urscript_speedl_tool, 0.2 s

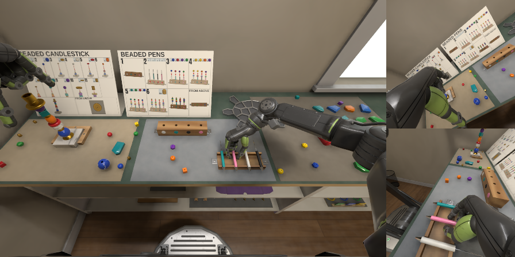R 163 547 313, -4 86 -50, -100 0 9, 7, tips 15 31 123, 16 62 124, 6 43 71, -10 40 63, -21 39 57. L -318 198 241, 0 100 0, 0 0 -100, 72, tips 15 12 123, 16 -105 124, 6 -44 75, -10 -40 67, -21 -39 60. Base. Head 0 50. Camera 565, 0 77 64, 100 0 0

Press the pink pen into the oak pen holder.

speedl(in_tool([0.005, 0.001, -0.012, 0.01, 0.00, -0.02]), a=5) # right
rq_move(220) # right
set_thumb([0.000, 0.000, 0.000]) # right
set_index([0.000, 0.000, 0.000]) # right
set_middle([0.000, 0.000, 0.000]) # right
set_ring([0.000, 0.000, 0.000]) # right
set_little([0.000, 0.000, 0.000]) # right
speedl(in_tool([0.000, 0.000, 0.000, 0.00, 0.00, 0.00]), a=5) # left
rq_move(64) # left
set_thumb([0.000, 0.000, 0.000]) # left
set_index([0.000, 0.000, 0.000]) # left
set_middle([0.000, 0.000, 0.000]) # left
set_ring([0.000, 0.000, 0.000]) # left
set_little([0.000, 0.000, 0.000]) # left
set_base([0.000, 0.000, 0.00])
set_head([0.00, 0.00])
